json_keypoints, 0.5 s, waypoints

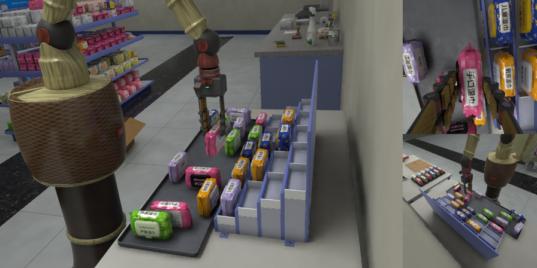R 585 -114 211, 0 -1 -100, 97 -23 0, 41. Base. Camera 780 -1194 678, -20 89 -40, 98 17 -10
{"arm": {"points": [585.7, -113.1, 331.0, 555.6, -106.7, 211.0, 615.2, -120.8, 211.0]}, "base": [0.0, 0.0, 0.000]}

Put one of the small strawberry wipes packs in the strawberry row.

{"arm": {"points": [681.6, 59.7, 331.0, 652.4, 65.3, 211.1, 710.3, 54.6, 210.9]}, "base": [-0.1, 0.1, 0.000]}
